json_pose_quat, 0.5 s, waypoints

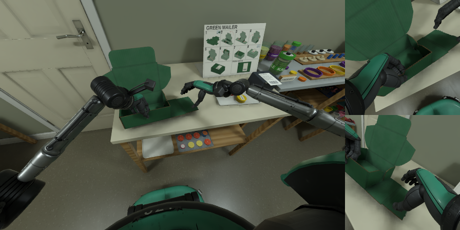R 515 -179 82, 10 44 -89, 86 41 30, 71, tips 15 4 125, 21 90 125, 4 90 125, -13 90 122, -27 91 108. L 451 25 82, -17 -26 -95, -99 4 16, 0, tips 16 -41 124, 22 -54 123, 4 -52 125, -12 -50 121, -28 -51 109. Base. Head -11 45. Camera 137 -16 477, 59 -14 -79, -19 -98 3
{"right": {"position": [0.515, -0.179, 0.082], "rotation": [0.070, -0.497, -0.836, -0.222], "gripper": 0.071, "thumb": [0.015, 0.004, 0.125], "index": [0.021, 0.090, 0.125], "middle": [0.004, 0.090, 0.125], "ring": [-0.013, 0.090, 0.122], "little": [-0.027, 0.091, 0.108]}, "left": {"position": [0.451, 0.025, 0.082], "rotation": [0.153, 0.690, -0.706, 0.033], "gripper": 0.000, "thumb": [0.016, -0.041, 0.124], "index": [0.022, -0.054, 0.123], "middle": [0.004, -0.052, 0.125], "ring": [-0.012, -0.050, 0.121], "little": [-0.028, -0.051, 0.109]}, "base": [0.000, 0.000, 0.000], "head": [-0.193, 0.783]}

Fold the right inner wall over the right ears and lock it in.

{"right": {"position": [0.503, -0.215, 0.091], "rotation": [-0.057, -0.414, -0.885, -0.206], "gripper": 0.047, "thumb": [0.015, 0.019, 0.125], "index": [0.021, 0.079, 0.125], "middle": [0.004, 0.079, 0.125], "ring": [-0.013, 0.080, 0.122], "little": [-0.027, 0.081, 0.109]}, "left": {"position": [0.470, 0.028, 0.108], "rotation": [0.215, 0.663, -0.716, -0.049], "gripper": 0.001, "thumb": [0.015, -0.068, 0.110], "index": [0.020, -0.040, 0.116], "middle": [0.005, -0.041, 0.120], "ring": [-0.012, -0.048, 0.119]}}
